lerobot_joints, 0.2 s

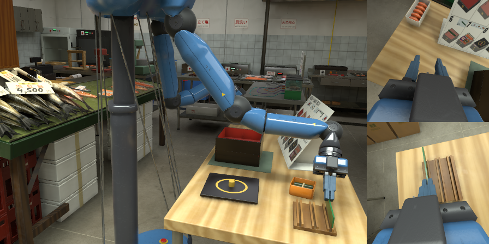R joints 27 31 56 -42 -90 94, 480 -588 893, -33 -58 -74, -87 50 0, 3. L joints 15 3 111 22 -74 -29, 583 267 987, 70 -19 -69, -26 -97 0, 42. Torso joints 741. Base. Camera -146 -1347 1345, 21 95 -25, 98 -21 2
{"right_j1.pos": 27.1, "right_j2.pos": 30.7, "right_j3.pos": 56.5, "right_j4.pos": -42.0, "right_j5.pos": -89.6, "right_j6.pos": 93.9, "right_grip.pos": 3, "left_j1.pos": 15.1, "left_j2.pos": 2.9, "left_j3.pos": 111.5, "left_j4.pos": 22.3, "left_j5.pos": -73.6, "left_j6.pos": -28.6, "left_grip.pos": 44, "t1.pos": 741.2, "forward.pos": 0.0, "left.pos": 0.0, "turn_left.pos": 0.0}

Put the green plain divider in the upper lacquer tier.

{"right_j1.pos": 26.0, "right_j2.pos": 26.6, "right_j3.pos": 70.0, "right_j4.pos": -42.2, "right_j5.pos": -94.6, "right_j6.pos": 85.3, "right_grip.pos": 0, "left_j1.pos": 15.1, "left_j2.pos": 2.9, "left_j3.pos": 111.5, "left_j4.pos": 22.3, "left_j5.pos": -73.7, "left_j6.pos": -28.6, "left_grip.pos": 44, "t1.pos": 741.1, "forward.pos": -0.1, "left.pos": 0.1, "turn_left.pos": 0.0}
